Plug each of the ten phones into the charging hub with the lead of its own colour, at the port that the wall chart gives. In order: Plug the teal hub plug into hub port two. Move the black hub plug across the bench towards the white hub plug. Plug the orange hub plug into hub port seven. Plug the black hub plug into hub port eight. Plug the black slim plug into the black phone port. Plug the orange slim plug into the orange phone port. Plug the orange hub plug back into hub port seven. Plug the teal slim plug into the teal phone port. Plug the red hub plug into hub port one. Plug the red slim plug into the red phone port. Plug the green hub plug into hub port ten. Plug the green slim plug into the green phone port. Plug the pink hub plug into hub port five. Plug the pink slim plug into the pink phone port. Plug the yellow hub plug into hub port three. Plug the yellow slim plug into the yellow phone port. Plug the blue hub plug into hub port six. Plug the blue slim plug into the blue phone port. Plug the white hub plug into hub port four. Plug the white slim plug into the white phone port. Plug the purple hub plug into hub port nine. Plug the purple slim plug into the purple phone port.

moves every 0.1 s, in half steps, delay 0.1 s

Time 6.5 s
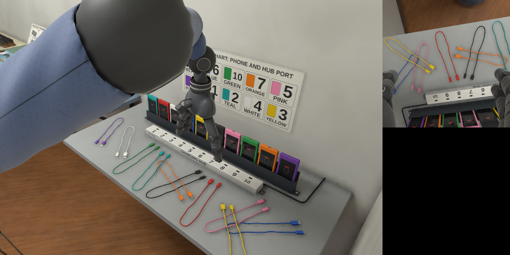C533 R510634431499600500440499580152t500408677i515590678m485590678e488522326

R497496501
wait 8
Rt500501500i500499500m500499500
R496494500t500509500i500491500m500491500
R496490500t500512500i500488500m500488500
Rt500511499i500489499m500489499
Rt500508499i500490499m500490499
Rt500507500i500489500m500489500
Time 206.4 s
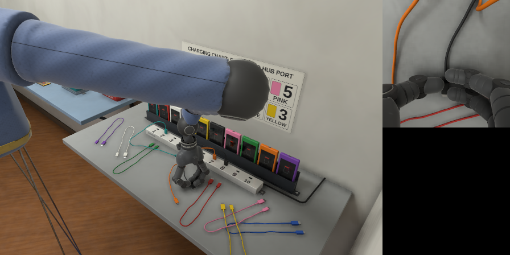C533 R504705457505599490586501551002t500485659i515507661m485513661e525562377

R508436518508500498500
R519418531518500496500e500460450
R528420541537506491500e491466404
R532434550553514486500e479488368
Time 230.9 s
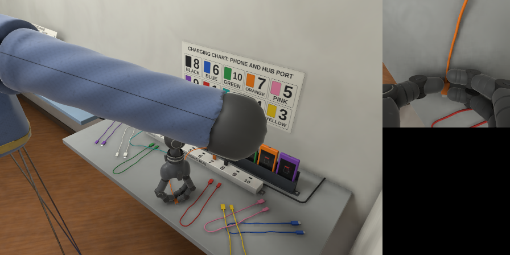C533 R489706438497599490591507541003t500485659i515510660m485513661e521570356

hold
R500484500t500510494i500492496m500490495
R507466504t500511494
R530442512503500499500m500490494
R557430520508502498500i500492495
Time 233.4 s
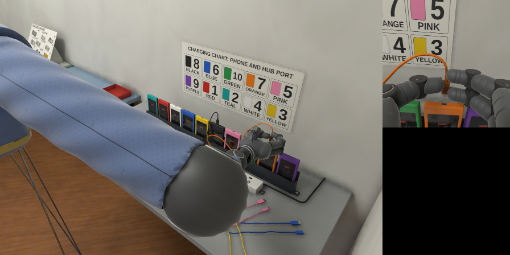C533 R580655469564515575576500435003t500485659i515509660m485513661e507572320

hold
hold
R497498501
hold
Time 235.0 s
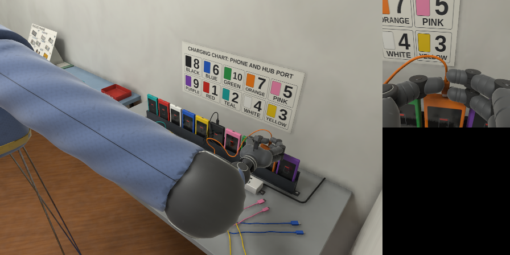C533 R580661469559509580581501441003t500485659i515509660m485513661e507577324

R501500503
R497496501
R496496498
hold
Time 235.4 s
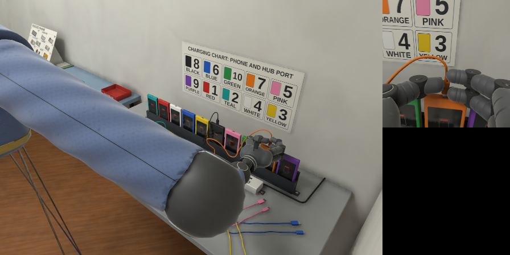C533 R580660469559509580581501441003t500485659i515509660m485513661e507577324

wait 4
R497502501t500517488i500488492m500484490
R497508501t500521485i500484490m500481488
R496516500
R496522498t500522484i500483489m500479487
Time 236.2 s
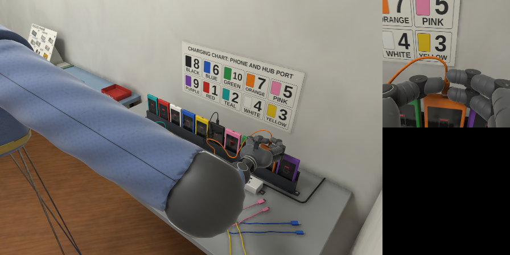C533 R580661470559509580581501441003t500485659i515509660m485513661e507578324

R496522498501500503500m500480488
R498512499503500506500t500521485i500488493m500477487
R497514501498500504500
R495514504487498495500
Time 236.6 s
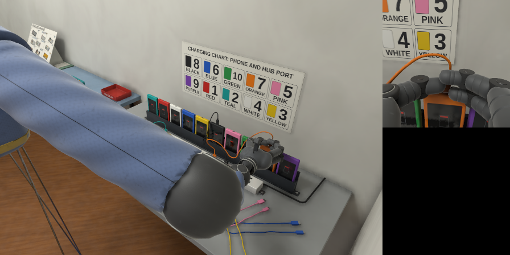C533 R580662469559509580580503441000t500488658i515500655m485514662e507579325

R494514506486498492500
R494514503491500495500
R496512500
R496512500
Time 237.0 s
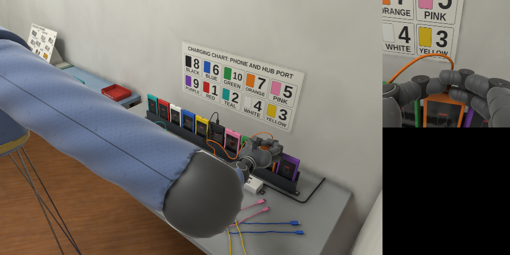C533 R579663469559513579580495441000t500489658i515499655m485515663e507577324

R495510502501498503500t500516489i500489495m500484490
Rt500515490m500486492
hold
R489510503t500513491i500491496m500488493
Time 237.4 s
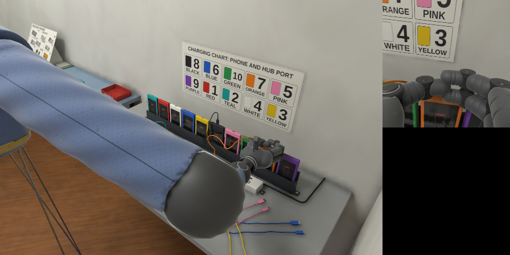C533 R580663469559513580580496441000t500495655i515501655m485504657e507577324

Rt500510494i500493498m500490495
Ri500494498m500490495
Rt500507495i500496499m500493496
Rt500503497i500499501m500496498
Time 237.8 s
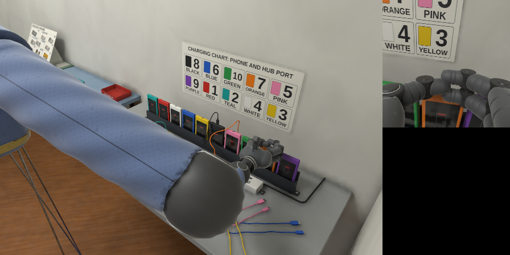C533 R580663469559513580581496441000t500495657i515502656m485504659e507577324

Rt500501498i500501501m500498498
Rt500500499i500502502m500498499
Rt500500499i500503502m500499499
Rt500498500i500504502m500501500
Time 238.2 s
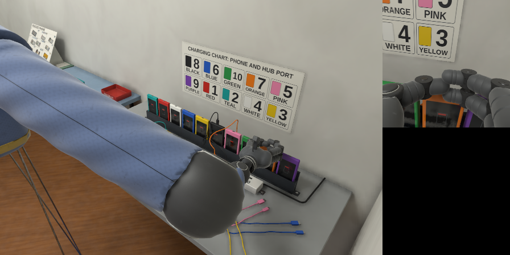C533 R580663469559513580581496441000t500493657i515503657m485505659e507577324

Rt500497501i500505503m500501501
R494502499t500493501i500508503m500505501
R494498499t500489501i500512502m500510501
R496496500t500487501i500513501m500513501
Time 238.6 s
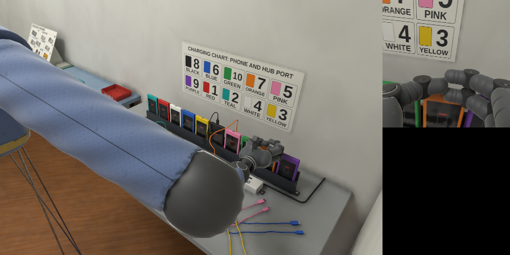C533 R579663469559513580581496441000t500490658i515508659m485506659e507577324

Rt500491501m500513502
Rm500511502
Rt500499500m500508502
Rm500505501
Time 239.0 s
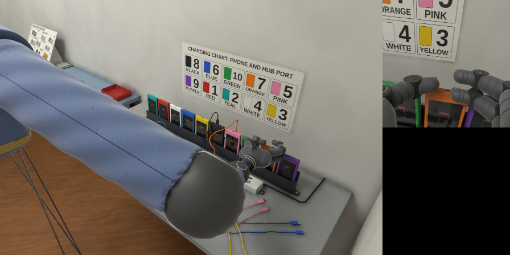C533 R579663469559514580581496441019t500478659i515520660m485519659e507577323

Rt500501500m500502501
Ri500499500
Rt500501500m500499500
Rt500501500m500498500
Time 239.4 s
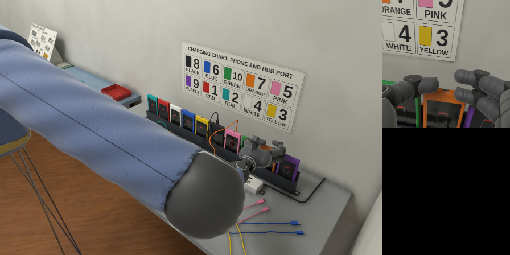C533 R579663469559513580581496441021t500478659i515521660m485523661e507577323

Rm500497500
R497496501
hold
hold
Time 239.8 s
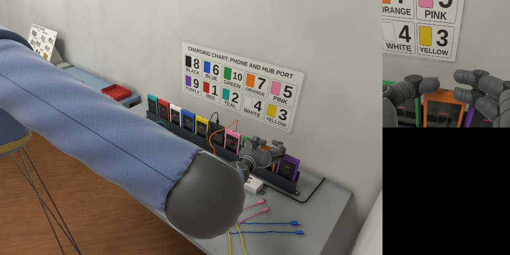C533 R579663469559513580581496441019t500479659i515520660m485521661e506577323

hold
R486490488
R477484471
R464476450
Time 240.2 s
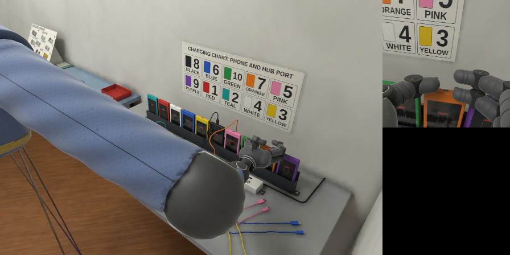C533 R579662469559513580581496441018t500479659i515520660m485520661e506576322

R454468438499500497500
R450462433
R452456437e476458448
R455456445e478456453
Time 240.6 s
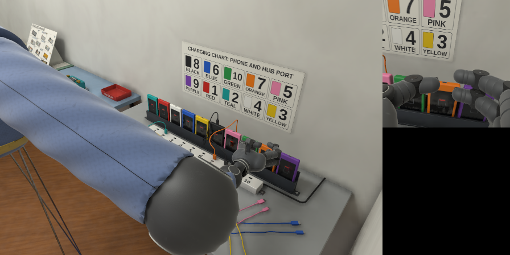C533 R570657457560513579580495441018t500479659i515520660m485520661e501569311

R463458455
R473468467
R484478480
R490488492
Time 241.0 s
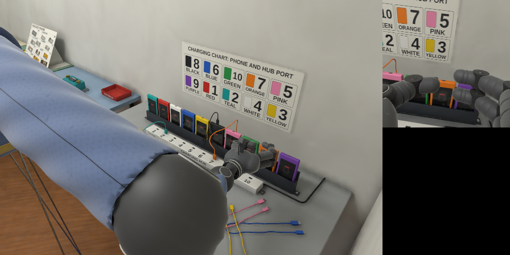C533 R563649447559513579580495441018t500479659i515520660m485520661e497561302

hold
hold
hold
R481500501501500498500t500491500i500509500m500508499
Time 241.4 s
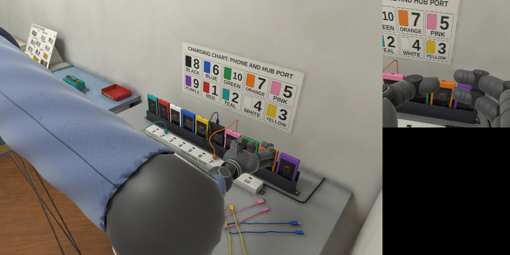C533 R562648446559513579580495441018t500479659i515520660m485520661e496560301

R464506507t500490500i500510500m500510499
R439520528503502499500
R421534552m500504500
R405546573502504501500e526572560
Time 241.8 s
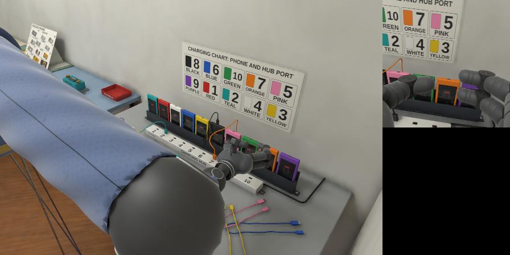C533 R556650448560512579580495441036t500470659i515528660m485528660e497563302

R399550579502506501500e525586571
R393552582501506503500e520594575
R391554577500506504500e513596576
R395550574499504506500e507594579
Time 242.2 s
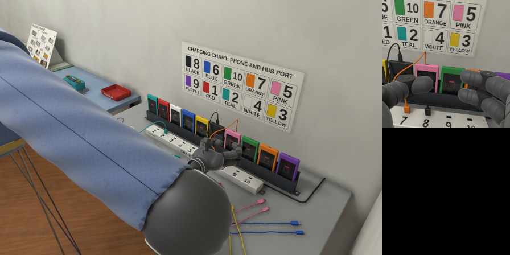C533 R536661463562513577578497438038t500469658i515530660m485529660e502580316

R400548573498504508500e500590575
R427544567499504506500e498578570
R451538560498504504500
R480526544
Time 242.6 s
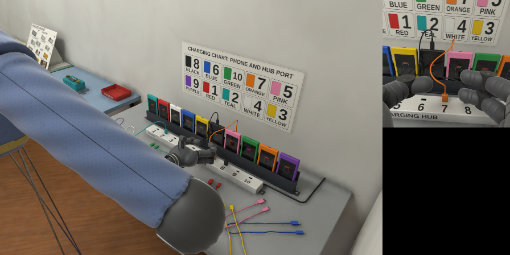C533 R517671478564517575576500435038t500469658i515530660m485529660e502598332

R496512528
R502502513
hold
hold
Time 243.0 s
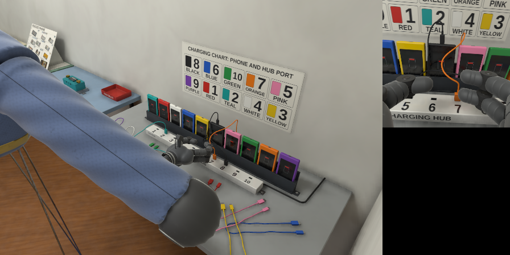C533 R515676485565517574576500434038t500469658i515530660m485529660e502605338

hold
R504504497498500504500t500505500i500495500m500495500
R510514494494500506500
R518524492492500507500i500495500
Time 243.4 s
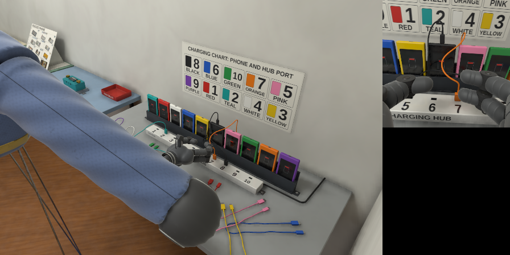C533 R515676485564518574576500435036t500470659i515529660m485529660e502604338

R524532493489500508500t500505498i500497499m500498499
R527536497488498509500t500501500i500499500m500499500e513470493
R530536500490498510500t500502499i500496499m500496499e514472499
R527532506491500509500t500507497i500492497m500492497
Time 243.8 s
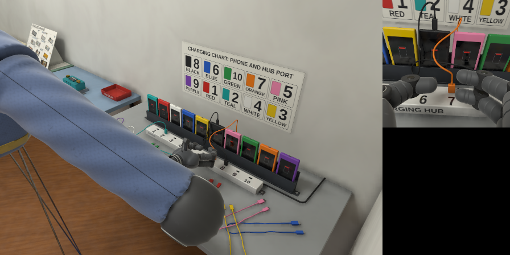C533 R520683484563527573576500435026t500476658i515524660m485524659e503600337

R520526509t500499501i500501501m500500501
R513516509496500503500i500503501
R505510507
R502502505
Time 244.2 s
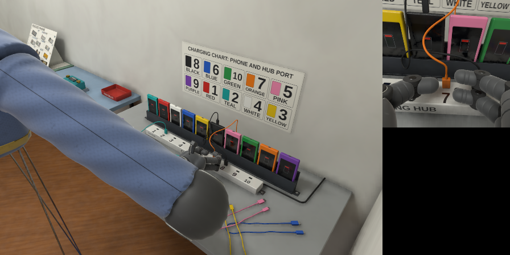C533 R526690485562532572576500435023t500476658i515522660m485522659e505599338

Rm500501500
R497496501
hold
hold
R500498504
